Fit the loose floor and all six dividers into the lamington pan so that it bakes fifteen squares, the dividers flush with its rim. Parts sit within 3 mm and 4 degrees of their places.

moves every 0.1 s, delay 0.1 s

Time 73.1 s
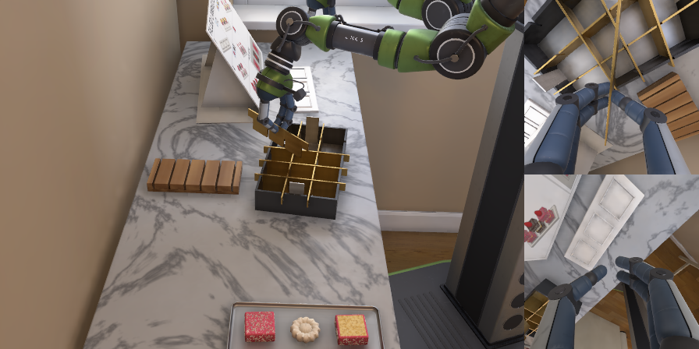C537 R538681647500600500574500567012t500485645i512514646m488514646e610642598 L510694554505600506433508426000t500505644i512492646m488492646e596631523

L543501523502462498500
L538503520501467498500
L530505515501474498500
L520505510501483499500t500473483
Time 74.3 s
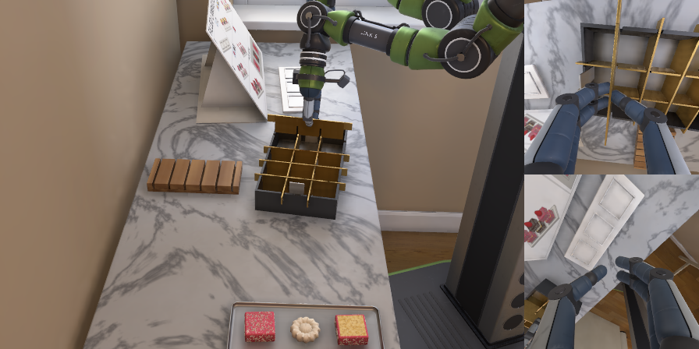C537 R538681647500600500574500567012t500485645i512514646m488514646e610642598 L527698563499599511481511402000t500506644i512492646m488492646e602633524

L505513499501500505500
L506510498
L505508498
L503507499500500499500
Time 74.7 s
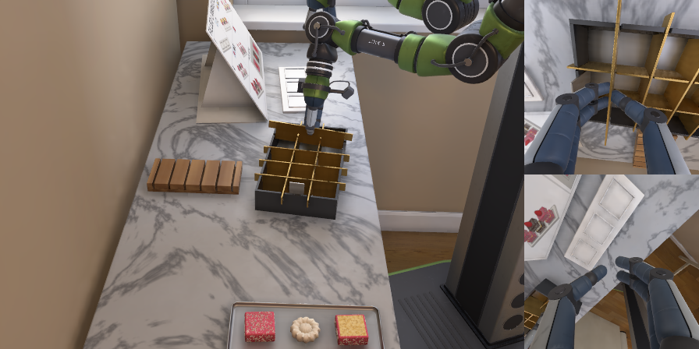C537 R538681647500600500574500567012t500485645i512514646m488514646e610642598 L528703563494599512481511402000t500506644i512492646m488492646e604634523

L500508500499500497500
L499509500499500495500
L498510500499500494500
L498511500499500494500
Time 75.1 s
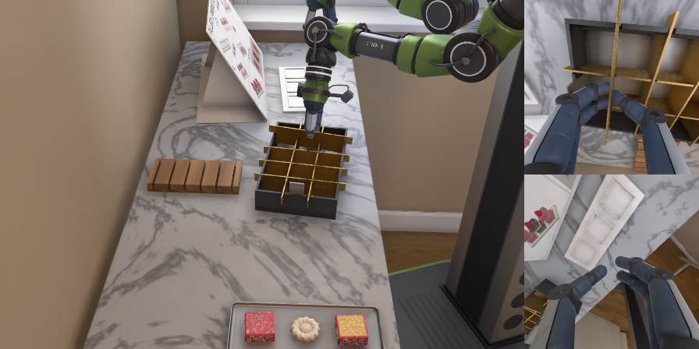C537 R538681647500600500574500567012t500485645i512514646m488514646e610642598 L528706563498599511481511402000t500506644i512492646m488492646e601632525

L499511500t500474484i500524486m500524486
L499510499
L500506499
hold
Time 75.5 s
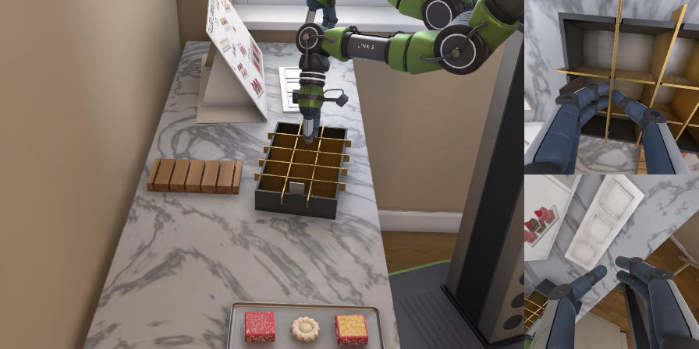C537 R538681647500600500574500567012t500485645i512514646m488514646e610642598 L527710563502599510481511402000t500506644i512492646m488492646e598630527

hold
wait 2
Lt500486493i500513494m500513494
L502499499t500501500i500501500m500501500
Lt500501500i500499500m500499500
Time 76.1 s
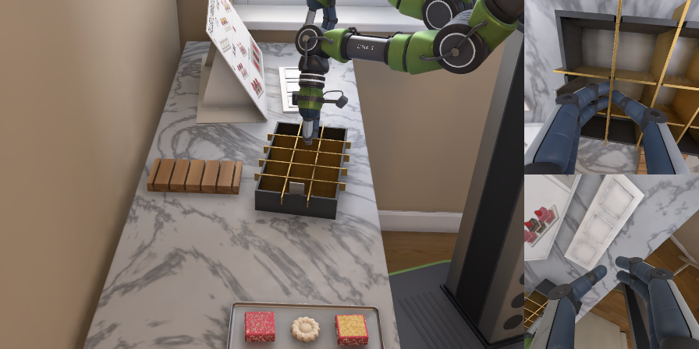C537 R538681647500600500574500567012t500485645i512514646m488514646e610642598 L527710563502599510481511402000t500506645i512492646m488492646e598630527

L502499499t500502500i500497500m500497500
L501496500t500503500i500496500m500496500
L501493500t500508500i500494500m500494500
L501486500t500508500
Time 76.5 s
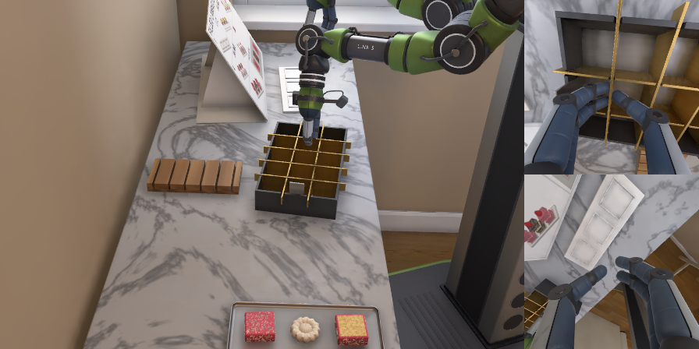C537 R538681647500600500574500567012t500485645i512514646m488514646e610642598 L527709563502599510481511402004t500510645i512488646m488488646e598631527

L503481499t500505500i500497500m500497500
L508472495502500503500t500511500i500490500m500490500
L515464491503500505500t500518500i500483500m500483500
L520459488i500484500m500484500
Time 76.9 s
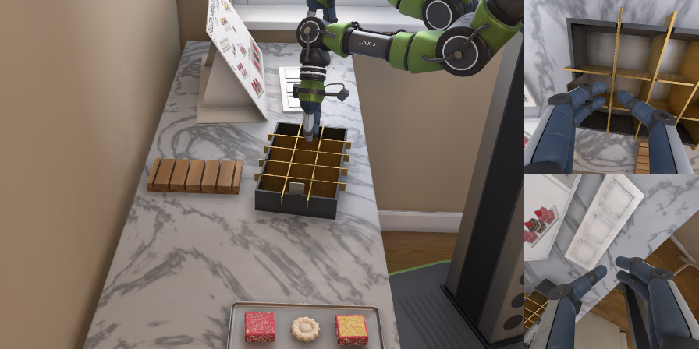C537 R538681647500600500574500567012t500485645i512514646m488514646e610642598 L528703563501599511481511402023t500521645i512481646m488481646e603634523

L522459487501500501500t500510500
L519467489498500497500
L514476493497500495500
L508486496
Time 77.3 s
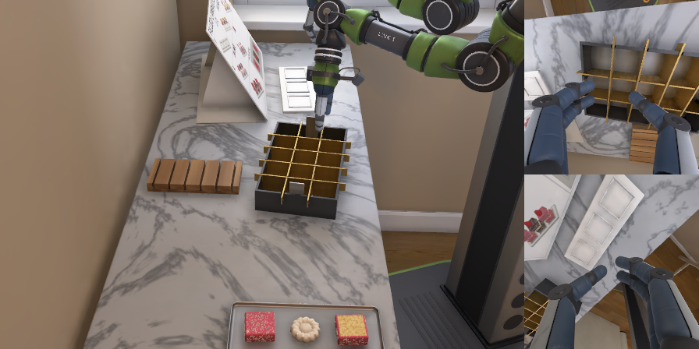C537 R538680647500600500574500567012t500485645i512514646m488514646e610642598 L535690559499599512481512402049t500534645i512468646m488468646e609637520

hold
L502497499
hold
hold
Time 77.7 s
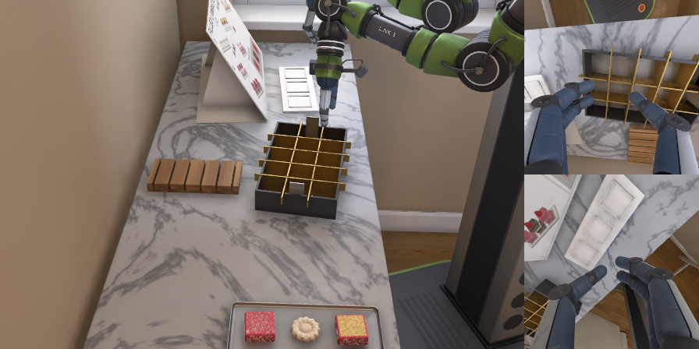C537 R538681647500600500574500567012t500485645i512514646m488514646e610642598 L536688558502599510481511402049t500534645i512467646m488467646e608636520

R502499499
hold
hold
hold
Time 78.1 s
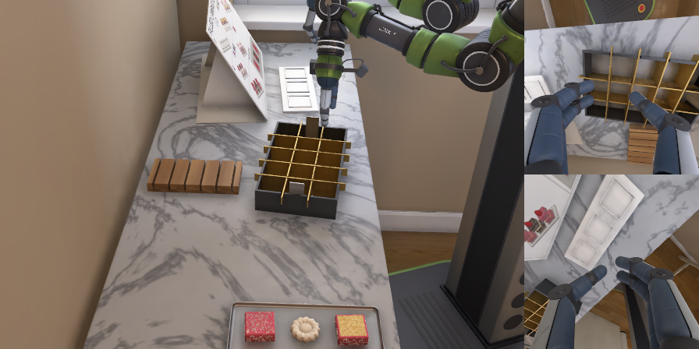C537 R538681647500600500574500567012t500485645i512514646m488514646e610642598 L536688558502599510481511402049t500534645i512467646m488467646e608636520

hold
hold
hold
hold
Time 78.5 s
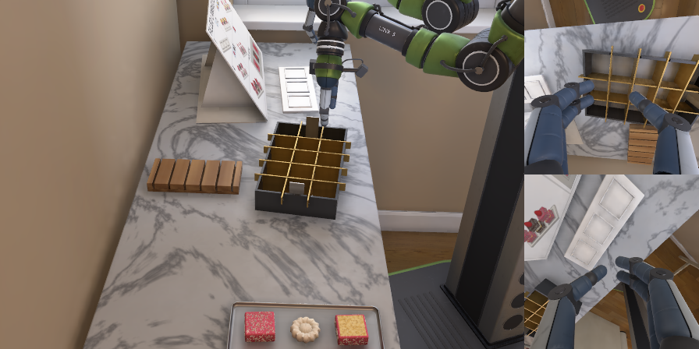C537 R538681647500600500574500567012t500485645i512514646m488514646e610642598 L536688558502599510481511402049t500534645i512467646m488467646e608636520

hold
hold
hold
hold
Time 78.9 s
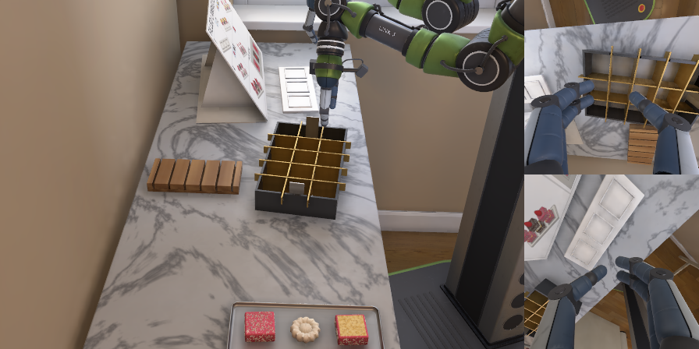C537 R538681647500600500574500567012t500485645i512514646m488514646e610642598 L536688558502599510481511402049t500534645i512467646m488467646e608636520

done
